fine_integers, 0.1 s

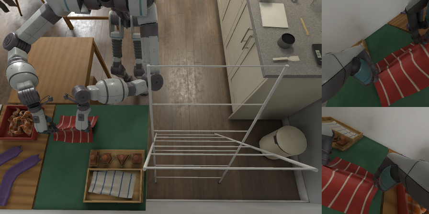R 797 -281 66, 0 15 -99, 100 5 0, 0, tips 14 49 151, 25 63 155, 9 56 78. L 768 -89 59, 2 -1 -100, -100 -5 -2, 0, tips 18 -43 152, 25 -61 154, 9 -56 78. Base. Camera 1060 394 1210, -37 -4 -93, -9 100 -1
79745,-28120,6608,-20897,-21973,-1620,0,1450,4853,15136,2525,6309,15452,878,5623,7835,76793,-8883,5918,-22699,21619,-236,0,1795,-4258,15233,2549,-6129,15413,887,-5620,7821,0,0,0

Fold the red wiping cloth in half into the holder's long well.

79740,-28108,6573,-20894,-21974,-1611,32,2226,5687,14928,2740,5018,14942,881,5626,7825,76807,-8897,6723,-22701,21638,-208,0,2205,-5436,14894,2777,-4715,14855,890,-5560,7839,-6,1,0
